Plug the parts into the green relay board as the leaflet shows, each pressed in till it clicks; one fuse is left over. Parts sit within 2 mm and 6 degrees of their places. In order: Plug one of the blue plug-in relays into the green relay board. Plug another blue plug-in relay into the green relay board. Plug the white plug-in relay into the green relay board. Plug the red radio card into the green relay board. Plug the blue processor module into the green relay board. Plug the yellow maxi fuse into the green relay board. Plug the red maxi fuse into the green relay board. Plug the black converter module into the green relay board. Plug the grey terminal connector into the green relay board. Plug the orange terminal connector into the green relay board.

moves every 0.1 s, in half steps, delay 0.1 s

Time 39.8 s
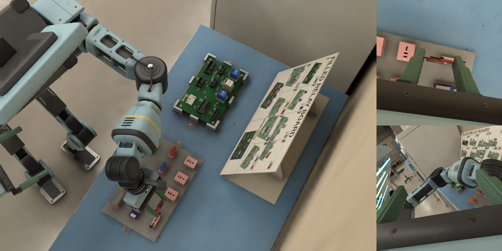C566 R413796365581507558554530421110e350866318 L486879352542587474449499414045e479843439

L554496597
L552498598502500503500
L551498596
L551498596
L551498596503500500500e522498597
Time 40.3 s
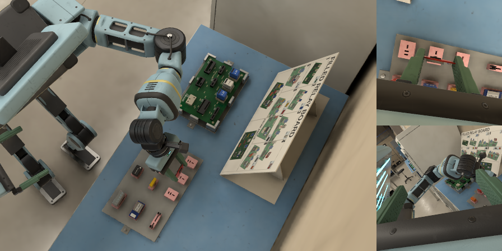C566 R413796366581507558554530421110e350866318 L500877379541588474449499414045e492845464

L551498596
L553496595501498502500
L553498595
L551496596501500502500
L550498594
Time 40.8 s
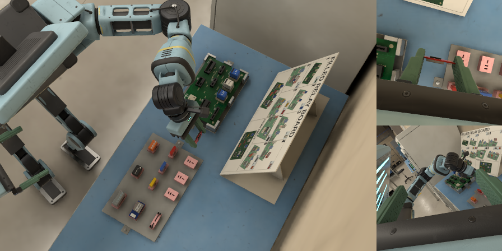C566 R413796366581507558554530421110e350866318 L515877406540588476450499414045e496846492

L549498590501500502500
L542502580
L536506565
L524508544501500502500
L513510525
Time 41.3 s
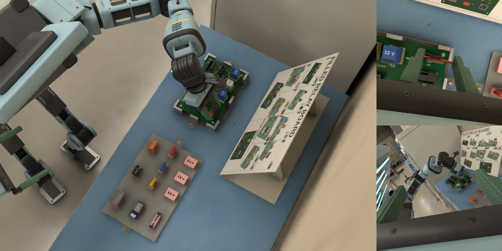C566 R413796366581507558554530421110e350866318 L527877427539589476450499414045e493848513

L507506510
L502502503
hold
hold
L502504499
L503508498502500499500
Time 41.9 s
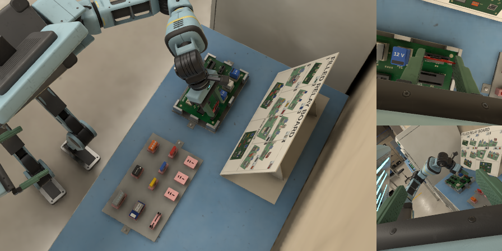C566 R413796366581507558554530421110e350866318 L528878430539589476450499414045e492848516

L503512498
L500512497
L500512500
L500516500
L502522499
